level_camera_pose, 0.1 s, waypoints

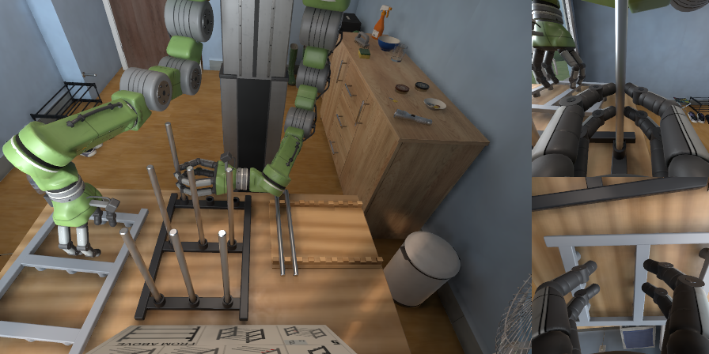R -352 571 362, 0 100 0, -7 0 -100, 61, tips 18 -39 147, 18 39 147, -18 39 147, -18 -39 147. L -194 544 538, -100 -2 -2, -2 1 100, 8, tips 19 11 146, 18 -12 146, -18 -12 146, -18 12 146. Base. Camera 666, 4 70 71, 100 -6 0
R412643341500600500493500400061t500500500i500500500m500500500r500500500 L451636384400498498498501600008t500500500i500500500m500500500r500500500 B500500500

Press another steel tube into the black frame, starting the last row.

R412643340500600501493501400061 L451637384400499498498501600009m500499500
